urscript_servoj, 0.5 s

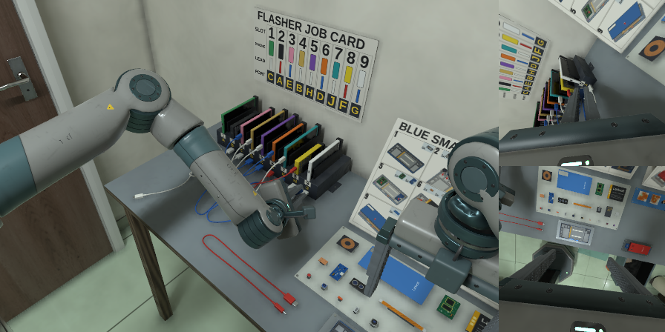R joints 91 57 -61 118 -74 116 -115, 490 -326 287, 0 0 -100, 0 -100 0, 128. L joints 97 6 -126 99 29 -85 71, 763 33 94, 88 20 -42, -22 -62 -75, 12. Torso joints 657. Base. Camera 156 -312 756, 59 50 -64, 64 -77 -1
servoj([1.5934, 0.9892, -1.0680, 2.0538, -1.3000, 2.0207, -2.0119]) # right
rq_move(0) # right
servoj([1.6858, 0.1021, -2.2018, 1.7219, 0.5064, -1.4866, 1.2473]) # left
rq_move(232) # left
set_torso([0.657])
set_base([0.000, 0.000, 0.0000])

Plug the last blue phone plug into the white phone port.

servoj([1.5944, 0.9882, -1.0677, 2.0530, -1.2994, 2.0213, -2.0114]) # right
servoj([1.6390, -0.0777, -2.3283, 1.5193, 0.5661, -1.7414, 1.0625]) # left
rq_move(255) # left
set_base([0.000, 0.000, -0.0004])
